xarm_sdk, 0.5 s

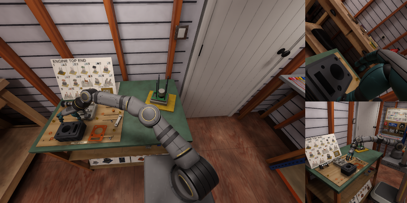R 364 586 125, -3 31 -95, -19 93 31, 69, tips 13 -1 105, 17 80 105, 3 80 105. Base. Camera 17 155 656, 65 -4 -76, -6 -100 0
arm.set_servo_cartesian([364.1, 585.8, 125.2, 162.1, 1.6, -169.0])
arm.set_gripper_position(725)
arm.move_thumb(12.9, -1.1, 104.6)
arm.move_index(17.5, 80.2, 105.3)
arm.move_middle(3.3, 80.2, 105.0)
base.move(0.0, 0.0, 0.0)

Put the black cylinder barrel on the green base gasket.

arm.set_servo_cartesian([345.1, 579.7, 92.0, 162.1, 1.7, -169.0])
arm.set_gripper_position(727)
arm.move_thumb(12.8, -1.2, 104.6)
arm.move_index(17.5, 80.6, 105.3)
arm.move_middle(3.3, 80.4, 105.0)
